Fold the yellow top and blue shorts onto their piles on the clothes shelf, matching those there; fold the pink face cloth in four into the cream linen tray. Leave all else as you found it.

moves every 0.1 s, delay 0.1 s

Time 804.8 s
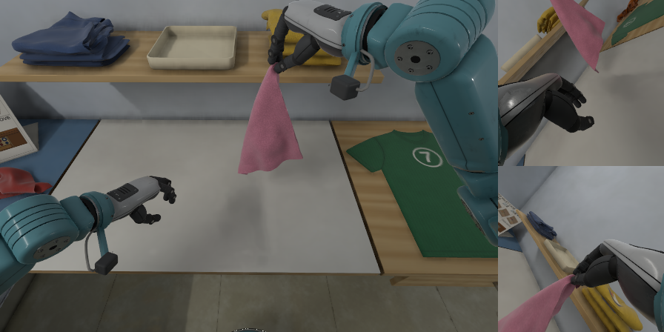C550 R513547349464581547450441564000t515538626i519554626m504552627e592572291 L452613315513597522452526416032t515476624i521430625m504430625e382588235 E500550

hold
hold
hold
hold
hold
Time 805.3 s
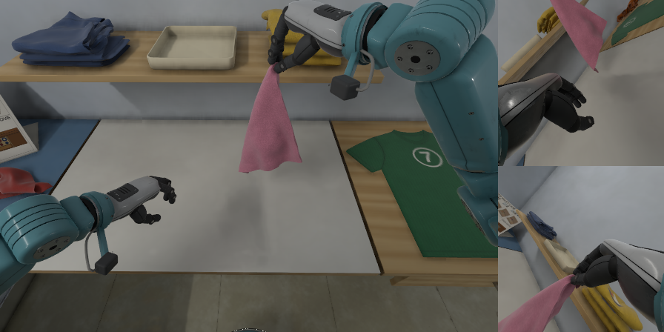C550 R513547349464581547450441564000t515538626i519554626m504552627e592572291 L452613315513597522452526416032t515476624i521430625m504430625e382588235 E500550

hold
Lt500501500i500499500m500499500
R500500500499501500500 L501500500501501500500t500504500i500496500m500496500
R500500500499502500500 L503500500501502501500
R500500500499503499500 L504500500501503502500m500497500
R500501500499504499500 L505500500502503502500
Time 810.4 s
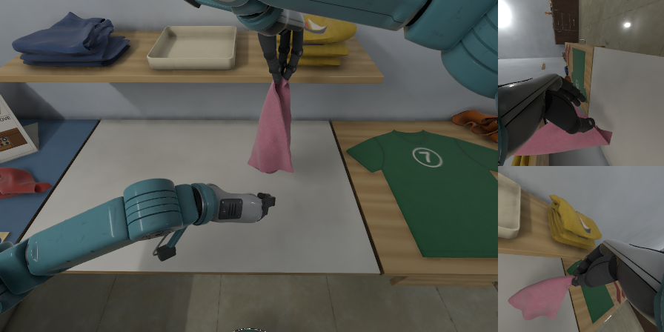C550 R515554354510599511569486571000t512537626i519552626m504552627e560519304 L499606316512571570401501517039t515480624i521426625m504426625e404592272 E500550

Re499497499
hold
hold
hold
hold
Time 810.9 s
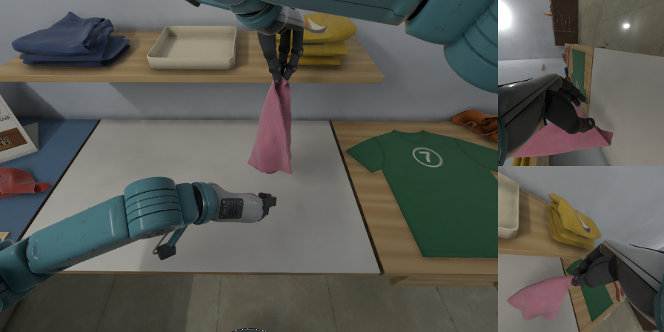C550 R515554354510599510570486570000t512537626i519552626m504552627e559517303 L500606316513571569402500518039t515480624i521426625m504426625e404592272 E500550

L500500500
L502500500500499500500
L504499500500498500500
L506499500500496500500
L507499500500495500500
L509499500500495500500
L510499500500494500500
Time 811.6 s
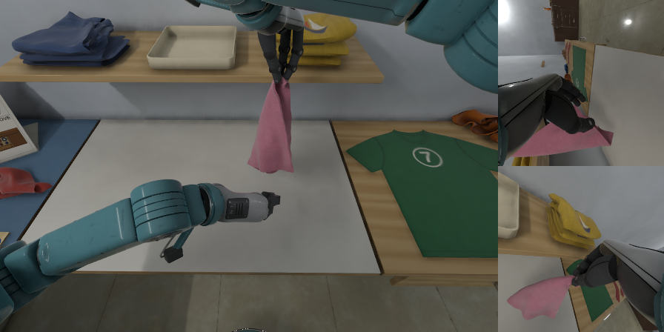C550 R515554354510599510570486570000t512537626i519552626m504552627e559517303 L502605316509571570401500513039t515480624i521426625m504426625e408594273 E500550

L512499500499493500500
L514499501499492500500
L515498502499492500500
L514498502500491500500
L514498502500491500500
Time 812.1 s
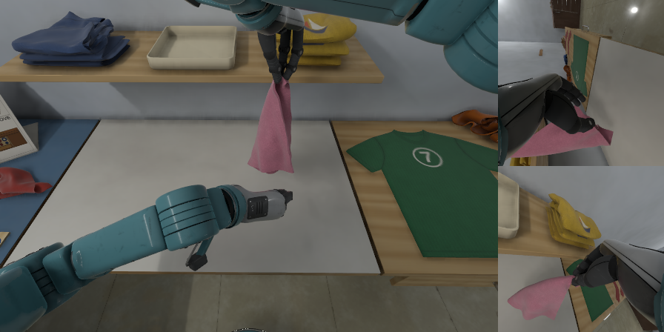C550 R515554354510599510570486570000t512537626i519552626m504552627e559517303 L508605316500572570400500500039t515480624i521426625m504426625e420598274 E500550

L514499501499492500500
L514498502499492500500
L514498503500491500500
L514498503500491499500
L514499503500492499500
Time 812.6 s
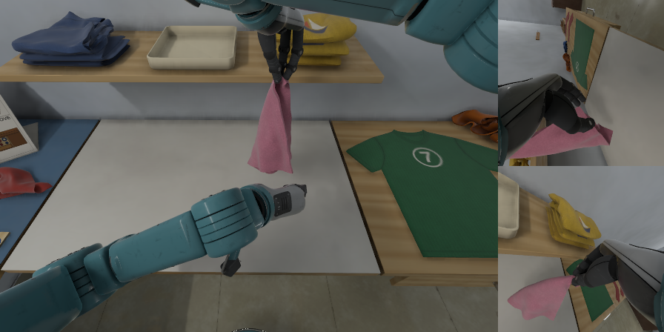C550 R515554354510599510570486570000t512537626i519552626m504552627e559517303 L515604318489572568401500484040t515480624i521426625m504426625e433601275 E500550

L514499504499492500500
L514498505499492500500
L514498507500492500500
L513499509500492500500e519492508
L513499512500492500500e516487514
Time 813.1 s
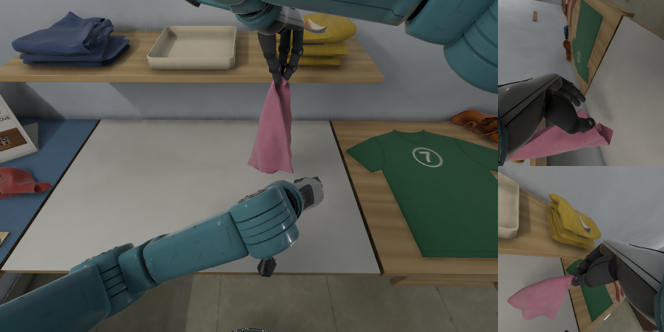C550 R515554354510599510570486570000t512537626i519552626m504552627e559517303 L521603320480573565404500471040t515480624i521426625m504426625e446600275 E500550

L513498513499492500500e515484517
L513498513499492499500e514483516
L511499512500493499500e512483515
L509499511500494500500e509486512
L507499509499496500500e509489509
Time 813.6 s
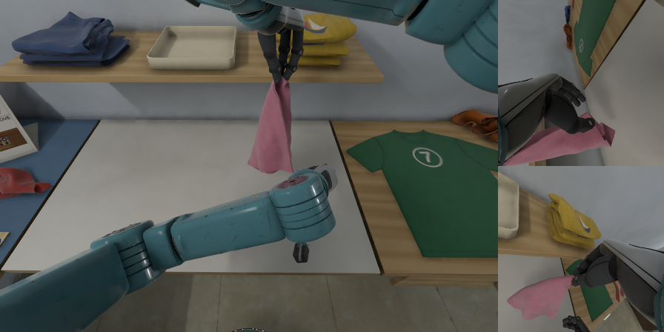C550 R515554354510599510570486570000t512537626i519552626m504552627e559517303 L527603326471574561410500457040t515480624i521426625m504426625e454593283 E500550

L506499508499497500500e507491507
L505500506500497500500e504492506
Le502495504
hold
hold
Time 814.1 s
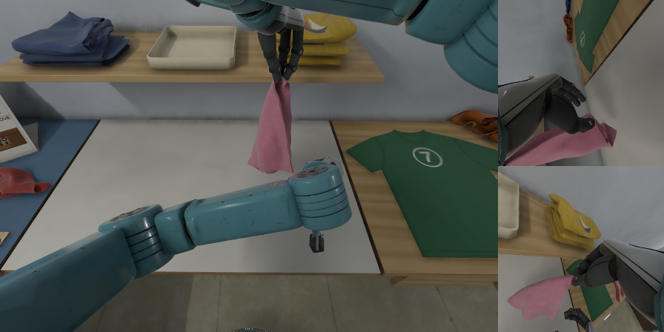C550 R515554354510599510570486570000t512537626i519552626m504552627e559517303 L531603330466574558413500450040t515480624i521426625m504426625e457588286 E500550

hold
hold
L499500502
L497501505e494495505
L495502508e491492508
L494502509e490492508
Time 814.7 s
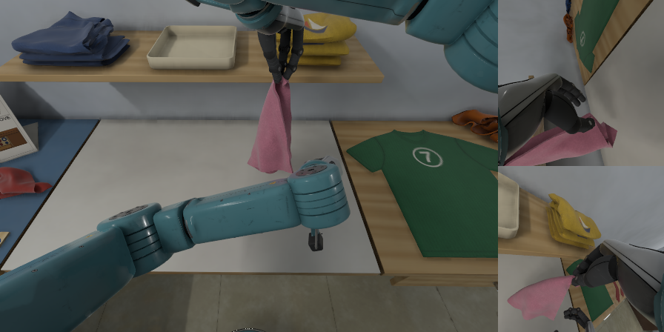C550 R515554354510599510570486570000t512537626i519552626m504552627e559517303 L530603331466574558413500450040t515480624i521426625m504426625e456587287 E500550

L494503509e491494508
L494503510e491494508
L494502511500500499500e491493507
L494502510e491493506
L495502507e493493506
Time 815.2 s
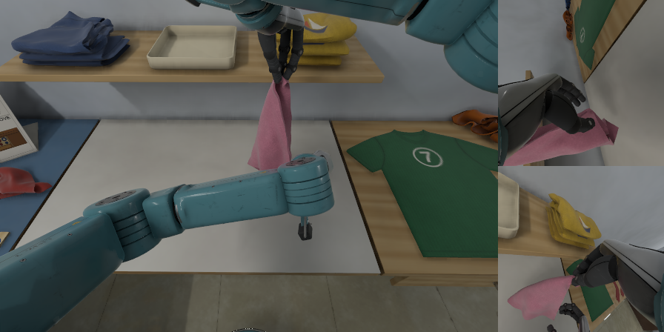C550 R515554354510599510570486570000t512537626i519552626m504552627e559517303 L527604336467574558413500450040t515480624i521426625m504426625e452583291 E500550

L497502505e495494506
L498501504e497495504
hold
hold
hold
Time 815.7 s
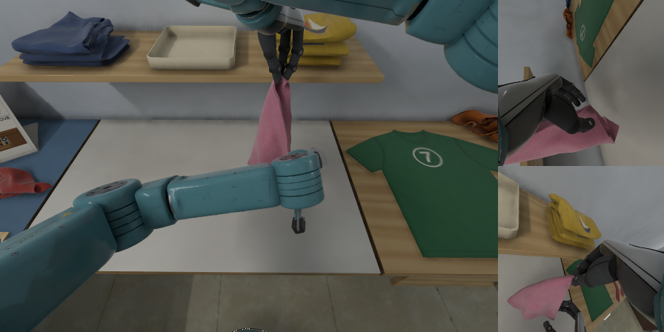C550 R515554354510599510570486570000t512537626i519552626m504552627e559517303 L525605338467574558413500450040t515480624i521426625m504426625e449581294 E500550

hold
Lt500495500i500505500m500505500
hold
Li500505500m500505500
Lt500496500i500506500m500505500
Li500505500m500505500
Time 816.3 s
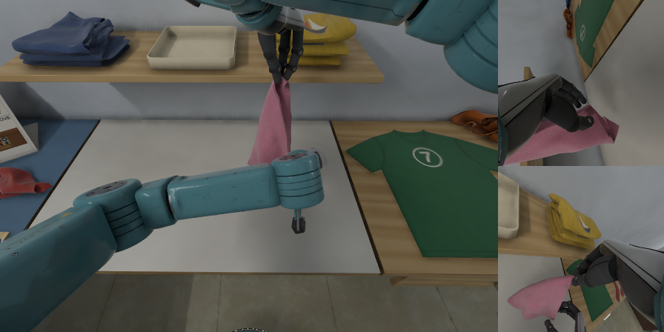C550 R515554354510599510570486570000t512537626i519552626m504552627e559517303 L525605338467574558413500450030t515476624i521431625m504431625e449581294 E500550

Lt500497500i500506500m500505500
Lt500497500i500506500m500505500
Lt500497500i500506500m500505500
Lt500496500i500506500m500505500
Lt500496500i500506500m500505500
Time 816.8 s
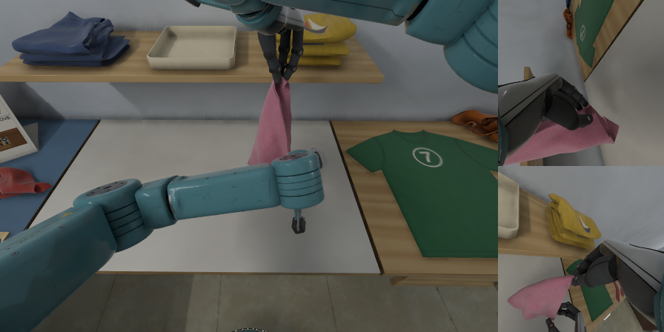C550 R515554354510599510570486570000t512537626i519552626m504552627e559517303 L525605338467574558413500450016t516471624i521441626m504439625e449581294 E500550

Lt500496500i500506500m500505500
Lt499496500i500506499m500505500
Lt499496500m500505500
Lt500496500i500506499m500505500
Lt500495500m500505500
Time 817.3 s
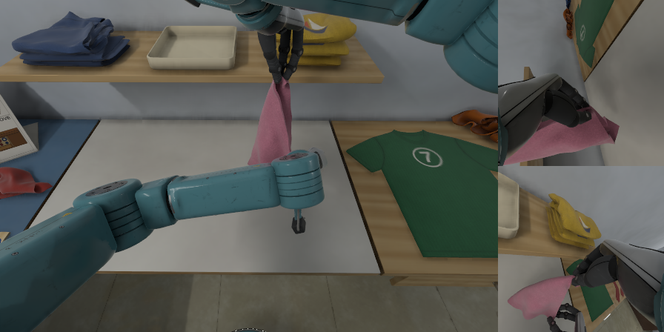C550 R515554354510599510570486570000t512537626i519552626m504552627e559517303 L525605338467574558413500450003t515466624i521448625m504447625e449581294 E500550

Lt500494500m500505500
Lm500505500
Lt501489497i499508497m500503498
Lt502480493i499513494m500506496
Lt503475490i498517492m501508495
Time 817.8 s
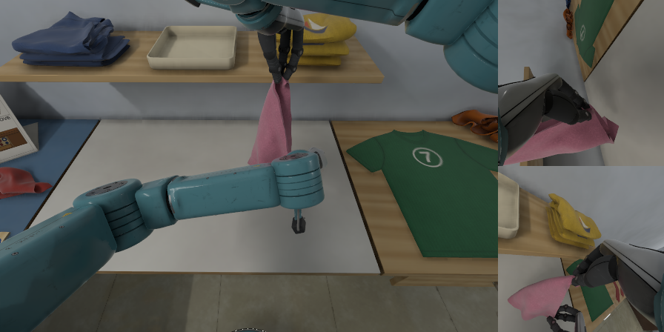C550 R515554354510599510570486570000t512537626i519552626m504552627e559517303 L525605338467574558413500450000t515465626i521450626m504451626e449581294 E500550

Li497516493
Li497513494
hold
Li498513494
hold
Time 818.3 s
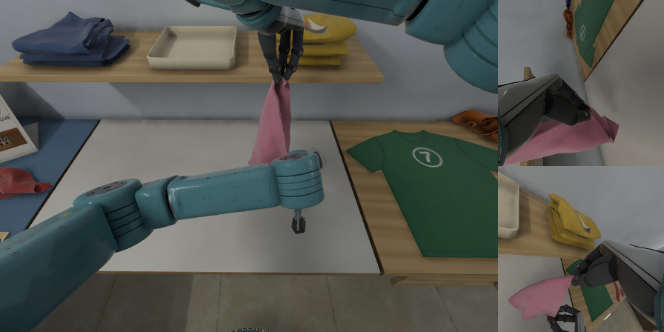C550 R515554354510599510570486570000t512537626i519552626m504552627e559517303 L525605338467574558413500450000t512465625i519453624m505452625e449581294 E500550

hold
hold
hold
hold
hold
hold
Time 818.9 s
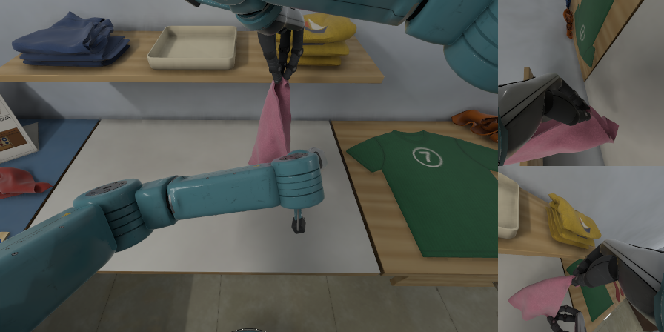C550 R515554354510599510570486570000t512537626i519552626m504552627e559517303 L525605338467574558413500450000t513465625i520453624m505451625e449581294 E500550

hold
R500500500500499500500 L500500499
R501500500500498500500e504497499 L500499497499501500500
R501501500500497500500e506495498 L500499496
R501501499500496501500e506493498 L500499495499501500500
R502501499500495501500e507493498 L500500495499501499500
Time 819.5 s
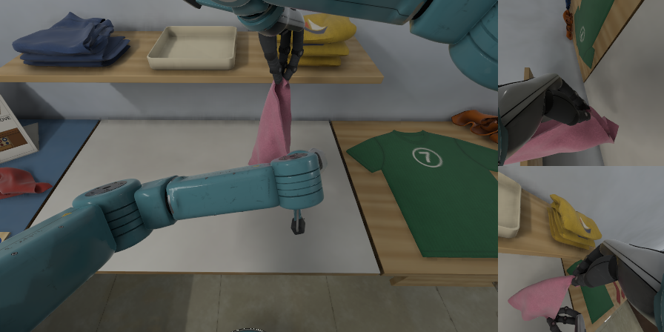C550 R515555354510599510568486572000t512537626i519552626m504552627e560516303 L525605337467575558413500451000t513465625i520453624m505451625e449581294 E500550

R502501499500495500500 L500499495499501499500
R502501499500494500500e507494498 L500499494499501500500
R502501499500494500500 L500499493499501500500
R503501499500493500500 L501499492498501499500
R503502499500493500500e512498498 L501499492498502499500
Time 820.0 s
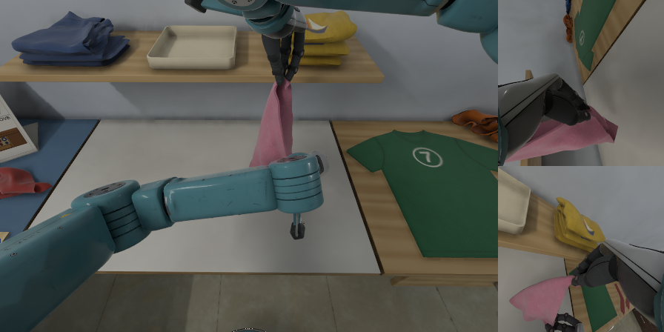C550 R516555353509599511561486578000t512537626i519552626m504552627e565513302 L526604334469576557412500453000t513465625i520453625m505451625e448581293 E500550

R503502499500492500500 L500498491498502499500
R503503499500491500500 L500498491498502500500
R504503499500491500500 L501498491498502500500
R504503499499490501500 L501497490498502499500
R504503499499490501500 L500497489498502499500
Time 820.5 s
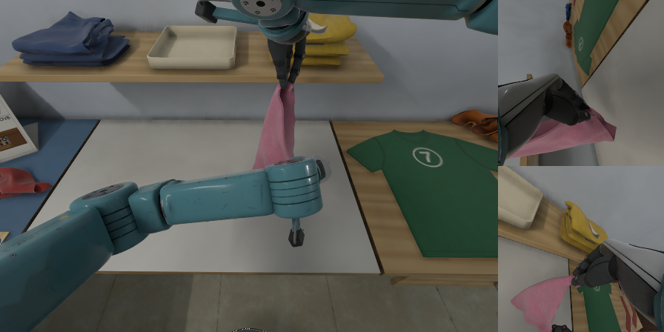C550 R517556353507599512549485586000t513537626i519552626m504552627e572513301 L526604330472578556410500456000t513464625i520453625m505451625e448582293 E500550

R504503499500489500500 L500497489498502499500
R504504499500489500500 L501497489497503499500
R504504498500489500500 L501497489497503499500
R504504498500488500500 L501497489497503499500
R504504499500488500500 L501496490498502499500
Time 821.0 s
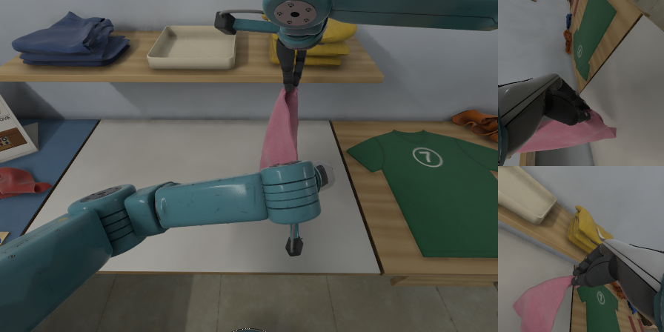C550 R519558352505599513532486594000t513537626i519552626m504552627e580515300 L526602324476581553408500460000t513464625i520453625m505451625e447583292 E500550

R504505499500489501500 L501496490498502499500
R504505499500489501500 L501496490497503499500
R504505499500488500500 L500497490497503499500
R504504499500488500500 L500496490497502499500
R504504498500489500500 L501496491497502499500
